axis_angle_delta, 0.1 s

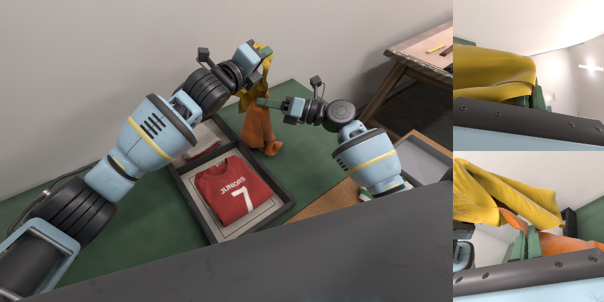R 575 -243 1007, 62 78 -9, 54 -51 -67, 3. L 586 -240 1145, 57 -82 -2, -37 -27 89, 4. Base. Head -15 52. Camera 130 -19 1398, 59 -16 -79, -26 -97 0

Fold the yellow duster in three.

right position: 0.0 0.0 0.2; rotation: -0.58 -0.81 0.12 4.3; gripper: 0.1
left position: 0.0 0.0 0.2; rotation: 0.63 -0.77 0.00 4.3; gripper: 0.0
